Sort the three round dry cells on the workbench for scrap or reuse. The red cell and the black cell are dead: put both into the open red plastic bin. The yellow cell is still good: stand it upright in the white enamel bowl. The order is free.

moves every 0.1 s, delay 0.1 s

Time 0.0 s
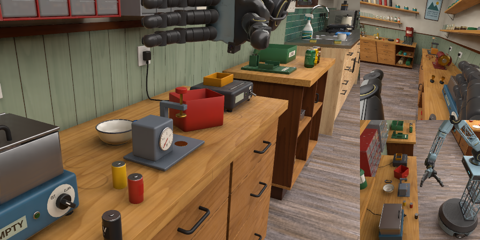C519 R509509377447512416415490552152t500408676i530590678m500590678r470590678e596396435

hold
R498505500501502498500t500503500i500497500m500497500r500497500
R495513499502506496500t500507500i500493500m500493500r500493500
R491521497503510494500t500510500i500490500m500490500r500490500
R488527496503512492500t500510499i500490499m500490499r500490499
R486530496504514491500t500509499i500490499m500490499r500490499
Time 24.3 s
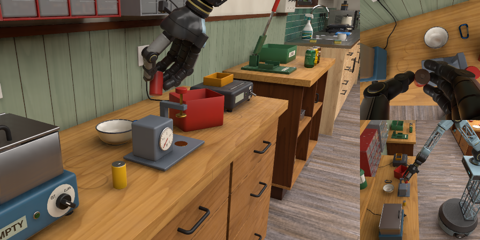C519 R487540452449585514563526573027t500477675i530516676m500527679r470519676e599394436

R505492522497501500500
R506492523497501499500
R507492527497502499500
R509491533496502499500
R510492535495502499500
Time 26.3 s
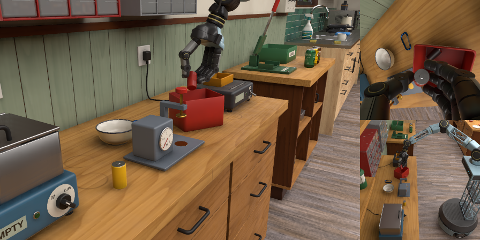C519 R511556526460590484580543542027t500477676i530516676m500527679r470518676e641448504

hold
R500502499
R500511499
R502522498
R502533498
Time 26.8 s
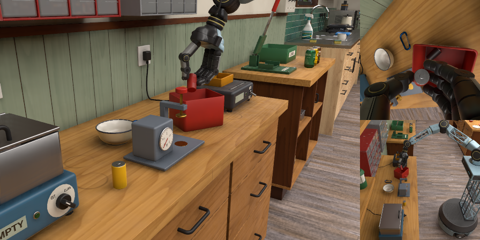C519 R511558526460590484580542542027t500477676i530516676m500527679r470518677e641449504

R501539498501501500500
R501541498
R501538499
R501533500
R500526500
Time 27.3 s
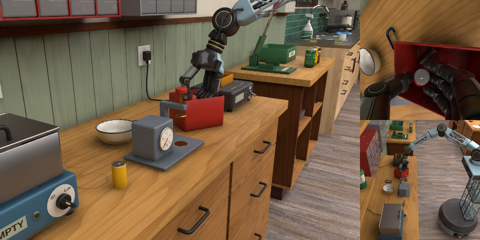C519 R512580525461591485581542542027t500477676i530516676m500527679r470518677e638463507

R500518500500500500500
R501512499
R501506500
hold
hold
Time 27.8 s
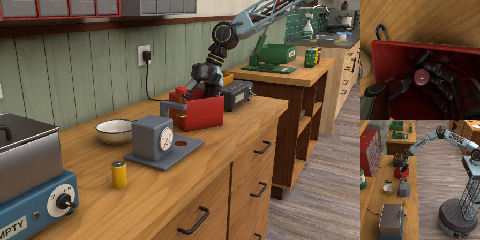C519 R512587525460591485581542542027t500477676i530516676m500527679r470518677e637467507

R500499500t500509497m500486496e498497499
Rt500503499m500495499r500499500e498497499
Rt500499500m500501500r500501500
Ri500501500
Rt500499500i500502500r500501500
